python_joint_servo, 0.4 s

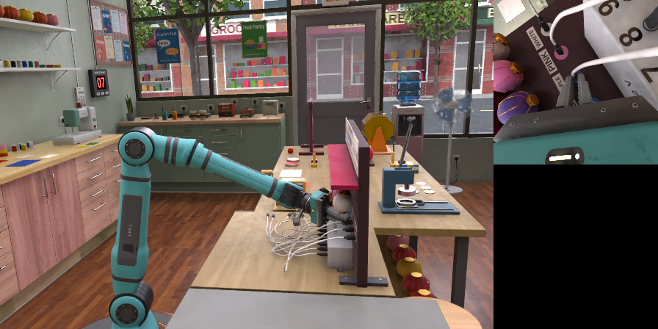R joints -14 4 113 79 -44 -137, 829 35 134, 85 -49 -19, -2 34 -94, 10. Camera 836 -1277 611, -23 95 -22, 97 23 -4
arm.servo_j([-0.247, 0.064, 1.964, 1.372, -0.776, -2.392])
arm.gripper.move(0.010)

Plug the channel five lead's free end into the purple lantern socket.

arm.servo_j([-0.245, 0.062, 1.967, 1.366, -0.771, -2.389])
arm.gripper.move(0.022)
